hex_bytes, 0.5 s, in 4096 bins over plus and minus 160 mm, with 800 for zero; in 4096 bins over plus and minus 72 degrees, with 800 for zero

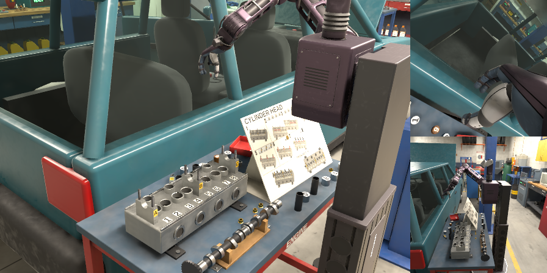R 21 384 1392, 0 100 0, -70 0 71, 48, tips 13 8 105, 20 69 106, 5 69 105, -9 34 56, -18 32 50. Base. Camera 1559, 1 41 91, 100 -2 0

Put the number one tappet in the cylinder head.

8D57B4DD080280067F7BF8028147FD8057E97FF7FF7E87FE8007FF7F47FF8077F4800800800
